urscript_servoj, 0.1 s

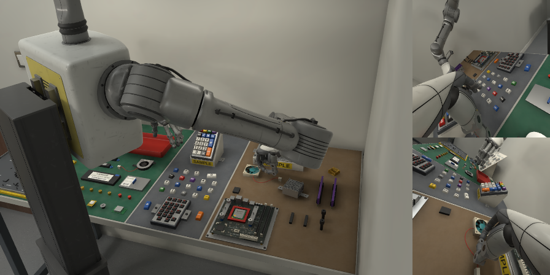R joints 50 46 -72 90 96 -45 -55, 586 -145 35, 1 1 -100, -5 100 1, 0, tips 18 40 122, 19 64 123, 7 47 72, -11 44 63. L joints 27 72 -65 140 58 -42 -11, 378 192 133, 0 0 -100, -14 99 0, 104, tips 9 10 133, 25 -112 135, 7 -113 135, -11 -113 131. Torso joints 906. Base. Camera -307 -903 880, 54 67 -51, 75 -66 -7
servoj([0.8686, 0.7971, -1.2610, 1.5657, 1.6807, -0.7866, -0.9617]) # right
rq_move(255) # right
set_thumb([0.018, 0.040, 0.122]) # right
set_index([0.019, 0.064, 0.123]) # right
set_middle([0.007, 0.047, 0.072]) # right
set_ring([-0.011, 0.044, 0.063]) # right
servoj([0.4706, 1.2562, -1.1288, 2.4359, 1.0052, -0.7288, -0.1963]) # left
rq_move(0) # left
set_thumb([0.009, 0.010, 0.133]) # left
set_index([0.025, -0.112, 0.135]) # left
set_middle([0.007, -0.113, 0.135]) # left
set_ring([-0.011, -0.113, 0.131]) # left
set_torso([0.906])
set_base([0.000, 0.000, 0.0000])

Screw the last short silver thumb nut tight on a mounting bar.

servoj([0.9213, 0.7712, -1.2227, 1.5010, 1.8672, -1.1300, -1.4373]) # right
set_thumb([0.018, 0.046, 0.120]) # right
set_index([0.019, 0.057, 0.121]) # right
set_middle([0.007, 0.047, 0.069]) # right
set_ring([-0.011, 0.045, 0.061]) # right
set_base([0.000, 0.000, -0.0002])
